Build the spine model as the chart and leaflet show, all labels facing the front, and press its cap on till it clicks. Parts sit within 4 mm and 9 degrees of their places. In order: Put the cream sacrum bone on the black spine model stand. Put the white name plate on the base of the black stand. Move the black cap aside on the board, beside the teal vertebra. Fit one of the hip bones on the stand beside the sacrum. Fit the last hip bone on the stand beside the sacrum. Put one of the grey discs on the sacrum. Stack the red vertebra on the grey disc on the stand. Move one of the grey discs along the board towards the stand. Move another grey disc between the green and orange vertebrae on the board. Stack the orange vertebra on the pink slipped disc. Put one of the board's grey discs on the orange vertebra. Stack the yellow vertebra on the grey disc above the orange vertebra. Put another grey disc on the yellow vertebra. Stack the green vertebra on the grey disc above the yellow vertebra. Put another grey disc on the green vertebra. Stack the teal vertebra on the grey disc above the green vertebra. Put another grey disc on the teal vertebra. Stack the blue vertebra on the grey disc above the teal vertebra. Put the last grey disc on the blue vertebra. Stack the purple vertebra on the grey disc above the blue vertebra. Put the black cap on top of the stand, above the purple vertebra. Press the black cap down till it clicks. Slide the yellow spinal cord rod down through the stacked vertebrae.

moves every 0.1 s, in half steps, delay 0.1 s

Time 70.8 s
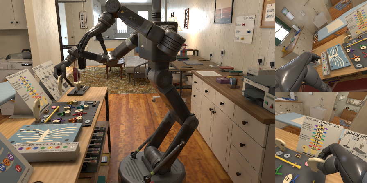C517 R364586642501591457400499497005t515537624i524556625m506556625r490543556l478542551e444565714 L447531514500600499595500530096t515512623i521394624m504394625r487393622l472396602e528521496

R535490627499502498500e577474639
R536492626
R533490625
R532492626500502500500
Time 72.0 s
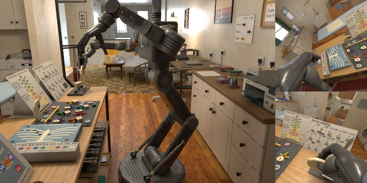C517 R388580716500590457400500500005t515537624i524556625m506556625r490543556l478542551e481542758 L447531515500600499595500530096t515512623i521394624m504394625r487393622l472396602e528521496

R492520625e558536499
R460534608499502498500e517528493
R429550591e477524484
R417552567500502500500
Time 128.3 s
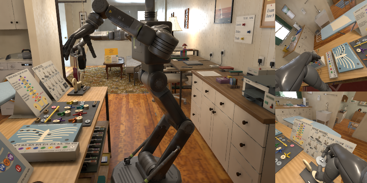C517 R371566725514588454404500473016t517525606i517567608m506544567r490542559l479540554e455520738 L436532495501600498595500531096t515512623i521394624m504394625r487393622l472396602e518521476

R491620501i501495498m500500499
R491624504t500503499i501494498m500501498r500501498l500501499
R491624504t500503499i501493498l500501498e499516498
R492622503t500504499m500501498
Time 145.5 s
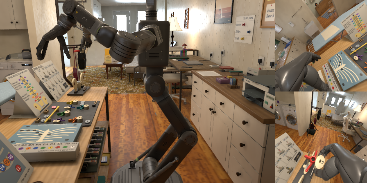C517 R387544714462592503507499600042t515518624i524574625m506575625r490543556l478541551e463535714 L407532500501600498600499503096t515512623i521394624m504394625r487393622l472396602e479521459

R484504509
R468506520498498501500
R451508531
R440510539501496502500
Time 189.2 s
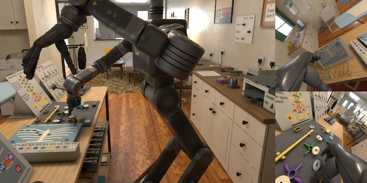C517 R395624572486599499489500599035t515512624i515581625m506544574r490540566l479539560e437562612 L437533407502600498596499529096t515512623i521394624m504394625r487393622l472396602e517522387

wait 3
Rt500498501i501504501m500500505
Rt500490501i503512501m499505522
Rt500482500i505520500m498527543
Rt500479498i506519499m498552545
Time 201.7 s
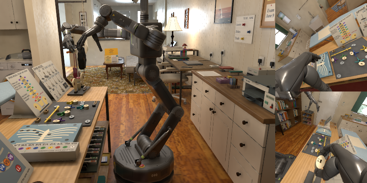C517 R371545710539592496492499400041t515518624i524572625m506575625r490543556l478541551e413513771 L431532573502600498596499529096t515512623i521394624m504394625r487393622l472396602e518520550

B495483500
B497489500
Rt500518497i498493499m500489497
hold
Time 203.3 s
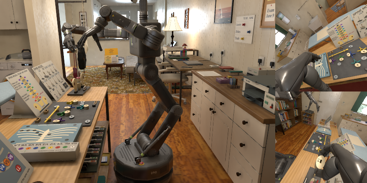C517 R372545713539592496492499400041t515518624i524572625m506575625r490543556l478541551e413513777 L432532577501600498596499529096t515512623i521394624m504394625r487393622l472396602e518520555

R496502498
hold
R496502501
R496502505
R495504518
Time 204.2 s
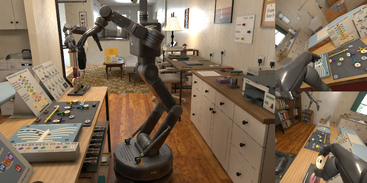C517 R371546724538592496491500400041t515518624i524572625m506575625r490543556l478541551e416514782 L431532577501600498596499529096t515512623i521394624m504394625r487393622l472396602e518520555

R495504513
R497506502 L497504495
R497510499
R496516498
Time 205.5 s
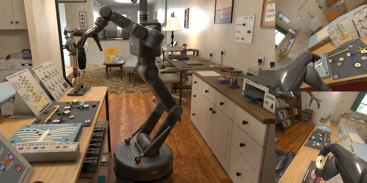C517 R371552726538592496491499400041t515518624i524573625m506575625r490543556l478541551e416517783 L431532577501600498596499529096t515512623i521394624m504394625r487393622l472396602e518520555

R496556498e517514527
R496584498
R496610498
R496624498
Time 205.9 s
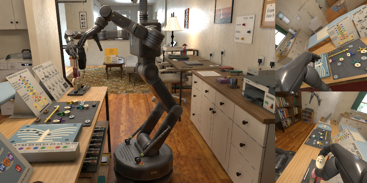C517 R371565726539592496491499400041t515518624i524573625m506575625r490543556l478541551e417523783 L432532577501600498596499529096t515512623i521394624m504394625r487393622l472396602e518520555

R496626498e516548513
R496618498i499492498e512542506
R496596498t501521496i499491498m500488497e512536506
R498570497t501523495i499490498m500486496e512526511
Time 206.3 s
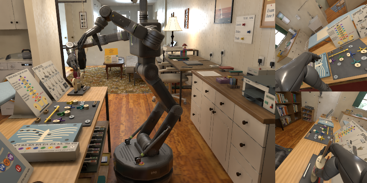C517 R371591726539592496491500400041t515518624i524573625m506575625r490543556l478541551e417533780 L431532577502600498596499529096t515512623i521394624m504394625r487393622l472396602e518520555

R496542498t501521495i499491498m500487496
R496522498t501518497i499493499m500489497
hold
hold
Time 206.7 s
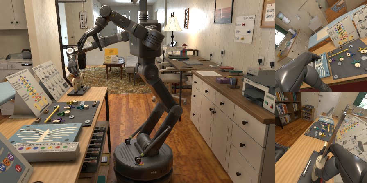C517 R371598726539592496491499400041t515518624i524573625m506575625r490543556l478541551e416535778 L431532577501600498596499529096t515512623i521394624m504394625r487393622l472396602e518520555

R496504498
Ri498492498
Rt501514498i499494499m500491498
R496502498t500505500i500498500m500497500
R496500498t500499500i500501500m500501500
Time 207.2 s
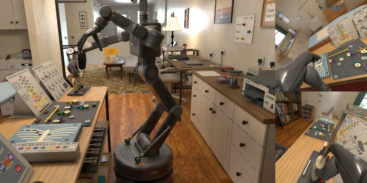C517 R371598726538592496491499400042t515518625i524573625m506575626r490543556l478541551e416535778 L431532577501600498596499529096t515512623i521394624m504394625r487393622l472396602e518520555

R496496498t500499500i500502500m500501500
R494490499t500498500i500502500m500502500
R487478499t500498500i500502500m500502500
R482470498t500495500i500507500m500505500r500499501l500499501
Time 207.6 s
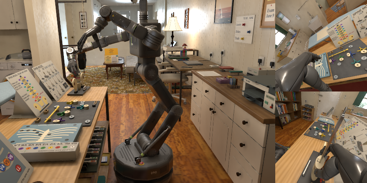C517 R370596726538592496491499400047t515515625i525576626m506578626r490543556l478541551e416534778 L431532577502600498596499529096t515512623i521394624m504394625r487393622l472396602e518520555

R483478497i499508500r500499502l501497503
R489490498i499505500r500498506l500498505
R493498497r500499504
Rr500499507l500500503
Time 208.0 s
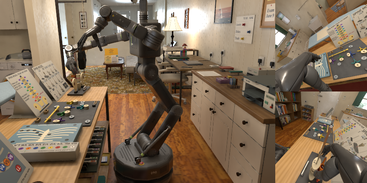C517 R368592726538592496491499400056t515511625i524583626m506582626r490541560l478539555e415533777 L431532577502600498596499529096t515512623i521394624m504394625r487393622l472396602e518520555

Rr500499505l501501503
Rl501501503
Rr500500502l501500502
Rr500500501l500500502
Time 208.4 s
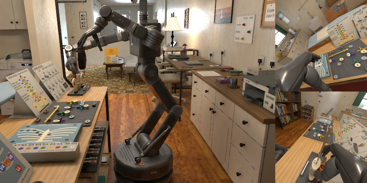C517 R368592726538592496491499400057t515511625i524582626m506582626r490540566l479539559e415533777 L431532577501600498596499529096t515512623i521394624m504394625r487393622l472396602e518520555

Rt500501500
R498502497l500500501
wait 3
Rt500497500i499503500m500495498
Rt500490501i497511501m499481488
Rt500482500i494516500m499467471
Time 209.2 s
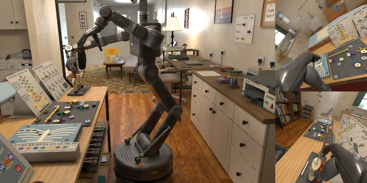C517 R368592726538592496491499400057t515509625i523586626m506575623r490540566l478539560e415532777 L431532577501600498596499529096t515512623i521394624m504394625r487393622l472396602e518520555

Rt500480498i494516499m500468458
Rt500486497i494513497m501483464
Rm501494478
hold
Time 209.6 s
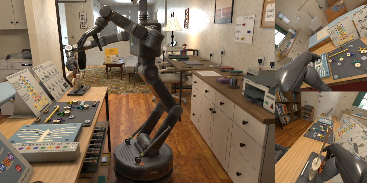C517 R368592726538592496491499400071t514489623i515605624m506545578r490540566l478539560e415532777 L431532577501600498596499529096t515512623i521394624m504394625r487393622l472396602e518520555

Rm500499496
hold
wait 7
R495496496t500510502i500496502
R496482498t500515502i500490502
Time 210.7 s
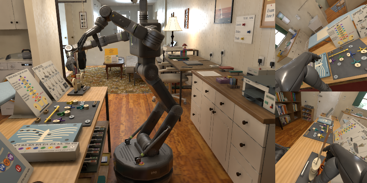C517 R368592726539592496491500400071t515488623i515605624m506544574r490540566l478539560e415532777 L431532577501600498596499529096t515512623i521394624m504394625r487393622l472396602e518520555

R498452497t500516497i500489501
R498424497t500512493i500488497
R496394498t501511486i500489492e514448541
R496374498500502500500t501510486i500488485e514440541
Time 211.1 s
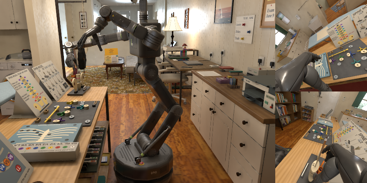C517 R368579726538592496491499400045t515507620i515590624m506544574r490540566l478539560e415525780 L431532577502600498596499529096t515512623i521394624m504394625r487393622l472396602e518520555

R495368493500510500500t501505491i501489485e517442542
R496372488501518497500t501506495i501495492e521448541
R494386480501524497500t500505498i500499503m500500499r500500499
R491408470501526497500t500501499i500500499m500499500r500499500
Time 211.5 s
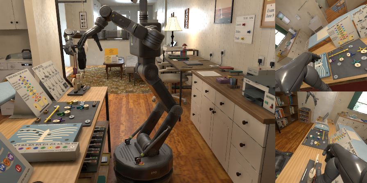C517 R368551724538592493482500402030t516516608i516578609m506544574r490540566l478539560e416514783 L431532577502600498596499529096t515512623i521394624m504394625r487393622l472396602e518520555

R485452450501526497500t500501499i501497497r500499500
R481498430499526498500t500506498i501491493m500500498r500500498l501500498
R480552422498530497500t500501499i500499498m500501500r500501500l501500500
R481590428498536497500i500501500e512530524
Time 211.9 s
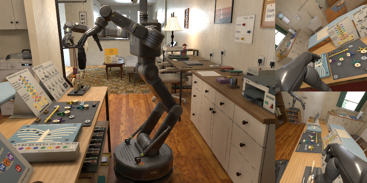C517 R365546711537592484460500408022t516521606i517572606m506544573r490540565l479539559e415513780 L431532576502600498596499529096t515512623i521394624m504394625r487393622l472396602e518520555

R485608447499534498500m500500501e517532532
R490602468500530500500i500501501
R493580483498520501500
R496556491497512499500
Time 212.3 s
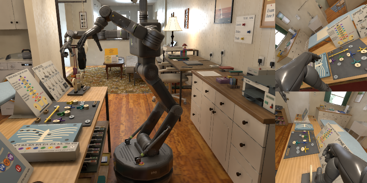C517 R363564703534591477443500418026t516519606i516576607m506544574r490540566l479539560e415520781 L431532577502600498596499529096t515512623i521394624m504394625r487393622l472396602e518520555

R495532493500508500500
R497518495
hold
hold
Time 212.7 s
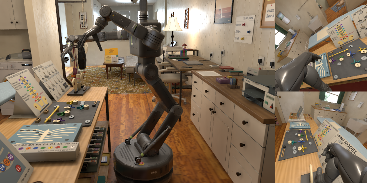C517 R363569702533591475439500420026t516519606i516575608m506544574r490540566l479539560e416521782 L431532577501600498596499529096t515512623i521394624m504394625r487393622l472396602e518520555

hold
B500502499
B502509495
B503520490
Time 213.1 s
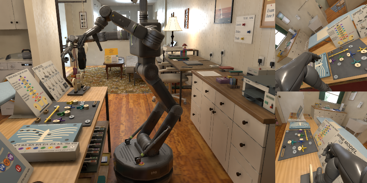C517 R363569702533591474439500421026t516519606i516575608m506544574r490540566l479539560e416521781 L431532577501600497596499529096t515512623i521394624m504394625r487393622l472396602e517520553

R498502490500500500500 B505530486
B507539482
B508547478
B509553474
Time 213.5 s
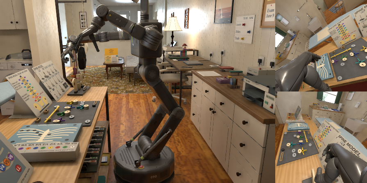C517 R366569692531591472435499424026t516519606i516575608m506544574r490540566l479539560e423521769 L427532563501600498597499524096t515512623i521394624m504394625r487393622l472396602e513520536

B510557472
B511560471
B511562470
B511560471
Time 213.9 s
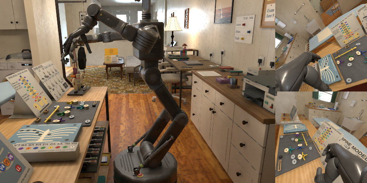C517 R369569679529591470428499430026t516519606i516575608m506544574r490540566l479539560e433522750 L418532544501600497599499515096t515512623i521394624m504394625r487393622l472396602e501520510

B511558472
B509554475
B508551479
B508542480
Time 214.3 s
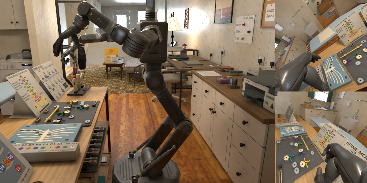C517 R374568663525591468423499436026t516519606i516575608m506544574r490540566l479539560e440523730 L412532525500600498600500507096t515512623i521394624m504394625r487393622l472396602e484521489

B507532483
R485508513 B505521488
R495502511 B502511494
hold
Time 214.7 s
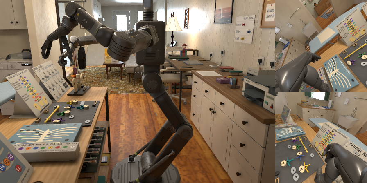C517 R371570659525591467421500439026t516519606i516575608m506544574r490540566l479539560e442523722 L404533520501600498600499503096t515512623i521394624m504394625r487393622l472396602e476521479

R495500506
hold
hold
hold
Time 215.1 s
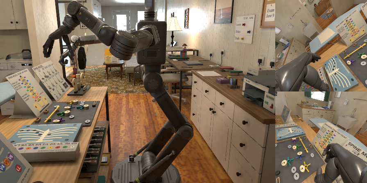C517 R372569660525591466421499439026t516519606i516575608m506544574r490540566l479539560e442523721 L405533521501600497600499503096t515512623i521394624m504394625r487393622l472396602e477522479

hold
hold
hold
hold
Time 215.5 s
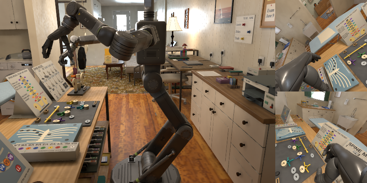C517 R372569659525591467421499439026t516519606i516575608m506544574r490540566l479539560e442523721 L405533520501600497600499503096t515512623i521394624m504394625r487393622l472396602e477521479

hold
R489508495500502500500 L494504502
R485514486500506500500
R476530465499514498500
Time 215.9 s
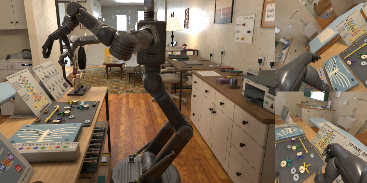C517 R370571657524591466419499442026t516519606i516575608m506544574r490540566l479539560e442524721 L405533521501600497600499503096t515512623i521394624m504394625r487393622l472396602e477522479

R466546444499524498500 L496500498500500500500
R455566422499536498500
R450578413499544498500
R453586418497546499500
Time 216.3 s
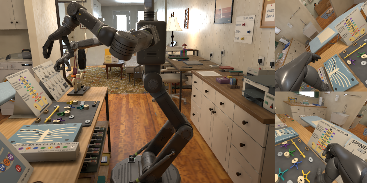C517 R363584640516590460406501465026t516519606i516575608m506544574r490540566l479539560e436527712 L405533521501600497600499503096t515512623i521394624m504394625r487393622l472396602e477522479

R459586434498544501500
R468596447497544499500e494518480
R474608459496544501500
R481616472496542501500
